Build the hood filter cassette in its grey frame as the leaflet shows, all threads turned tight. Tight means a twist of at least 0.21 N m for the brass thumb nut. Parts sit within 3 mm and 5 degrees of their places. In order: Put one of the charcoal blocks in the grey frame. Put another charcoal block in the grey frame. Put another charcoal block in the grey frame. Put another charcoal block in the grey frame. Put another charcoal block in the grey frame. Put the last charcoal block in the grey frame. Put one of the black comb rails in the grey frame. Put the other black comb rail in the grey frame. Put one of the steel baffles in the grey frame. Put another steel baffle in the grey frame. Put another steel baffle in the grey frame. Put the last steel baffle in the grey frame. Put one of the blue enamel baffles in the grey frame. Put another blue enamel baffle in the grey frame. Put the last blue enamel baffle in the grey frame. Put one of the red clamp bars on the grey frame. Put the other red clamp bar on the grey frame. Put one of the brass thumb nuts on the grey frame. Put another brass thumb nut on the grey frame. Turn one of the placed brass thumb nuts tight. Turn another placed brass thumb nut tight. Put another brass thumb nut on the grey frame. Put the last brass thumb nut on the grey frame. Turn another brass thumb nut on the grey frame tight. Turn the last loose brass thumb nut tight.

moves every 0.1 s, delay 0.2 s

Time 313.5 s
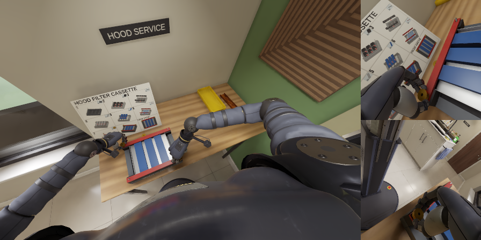C558 R501666294500600500431500428020t515530624i524565626m506564626r490540561l479540555e590592317 L419666312499600500468499405020t514472624i524438626m506436625r490460560l479460554e381599217 E482558

R500500499501538500500r499501498l500501498 L497500500499537500500l500499498
R500500499501538500500 L498500500500538499500
R500500499500540500500 L498500500500541499500r500499499
R499500499500545500500r500501499l500501499 L498500500500546499500
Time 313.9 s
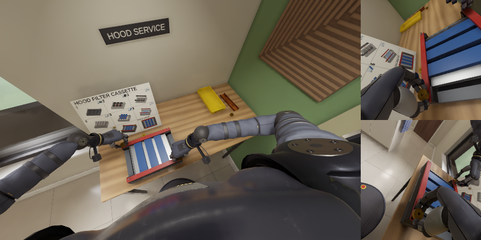C558 R501666294500600499404500470020t515530624i524565625m507564626r490540558l479541553e600597305 L418666311498600500427499432020t515471624i524437626m506436625r490459558l479460552e375588229 E482558

R499500499501551500500 L499500500499551500500
R499500499501554500500 L499500501499554500500r499499499l500499500e519502548
R499499500501556500500 L499499501499555500500
R499499500501556500500 L499499501499555500500
